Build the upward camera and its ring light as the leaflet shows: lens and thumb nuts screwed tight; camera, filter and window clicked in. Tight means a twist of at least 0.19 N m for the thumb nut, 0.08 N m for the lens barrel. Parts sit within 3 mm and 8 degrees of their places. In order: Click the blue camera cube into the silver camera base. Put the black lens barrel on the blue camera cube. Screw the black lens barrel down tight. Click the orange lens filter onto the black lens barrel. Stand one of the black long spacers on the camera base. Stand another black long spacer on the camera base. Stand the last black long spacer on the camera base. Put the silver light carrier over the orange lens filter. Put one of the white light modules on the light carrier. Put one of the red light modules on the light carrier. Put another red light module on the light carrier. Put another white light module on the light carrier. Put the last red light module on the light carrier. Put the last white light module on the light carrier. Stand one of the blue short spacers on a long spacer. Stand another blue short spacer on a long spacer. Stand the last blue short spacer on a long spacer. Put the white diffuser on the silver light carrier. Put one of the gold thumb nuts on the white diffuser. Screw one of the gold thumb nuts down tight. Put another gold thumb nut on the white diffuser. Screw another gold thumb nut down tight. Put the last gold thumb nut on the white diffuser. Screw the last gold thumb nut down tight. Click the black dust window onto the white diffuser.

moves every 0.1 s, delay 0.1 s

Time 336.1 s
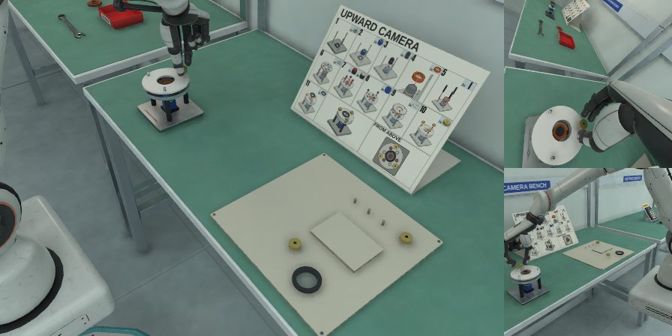C542 R452646510501600499498501600029t521541677i533592678m509592678r486557594l470555585e418540393

R501499499501470501500
R501499499501466501500
R501500499500462501500
R501500499500460501500
R501500500500460502500
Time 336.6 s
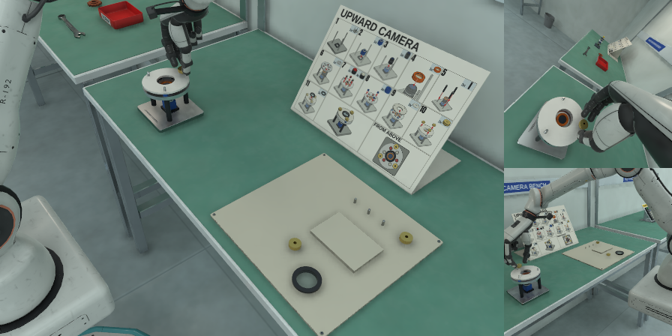C542 R452646510502600500439501579029t521541677i533592678m509592678r486557594l470555585e428551403

R500500500499460502500
R499502500499463501500
R499503500499466501500
R499503500499471501500
R500504499499476501500
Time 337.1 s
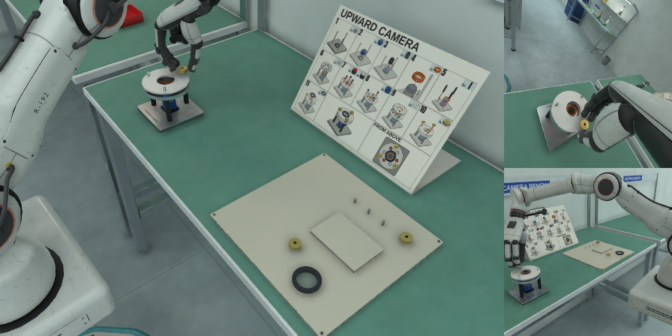C542 R452647510501600501402501522029t521541677i533592678m509592678r486557594l470555585e435574419

R499503499499484501500
hold
hold
hold
R499500499499500500500t500502500i500498500m500498500
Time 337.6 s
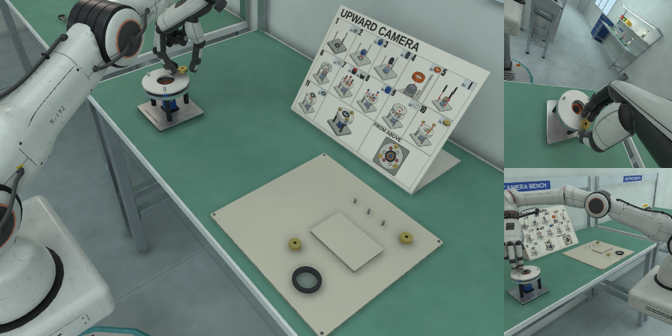C542 R452648510500600501400500503029t521541677i533592678m509592678r486557594l470555585e437584423

Rt500506500i500494500m500495500
R498500499t500506500m500495500
R499499499500501500500t500506500i500494500m500494500
R499498499500508500500t500501500i500494500m500494500
R499499498500516500500i500494499m499499499
